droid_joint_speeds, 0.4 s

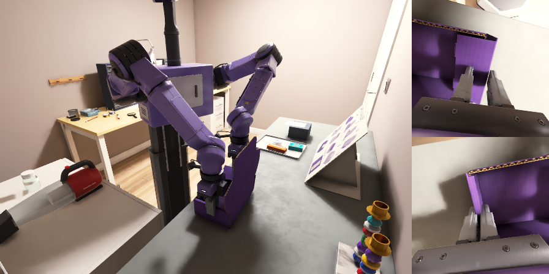R joints 120 7 23 90 -25 -46 25, 529 -143 51, 0 1 -100, -41 91 1, 9. L joints 116 15 48 105 -52 -62 114, 440 51 81, 0 1 -100, -41 91 1, 28. Torso joints 811. Base. Camera 945 -443 535, -76 51 -41, 57 82 -2

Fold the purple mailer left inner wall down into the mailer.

[0.00, 0.00, 0.00, 0.00, 0.00, 0.00, 0.00, 0.93, -0.05, -0.01, -0.07, 0.01, -0.10, 0.11, -0.01, 0.70, 0.000, 0.000, 0.000, 0.002]
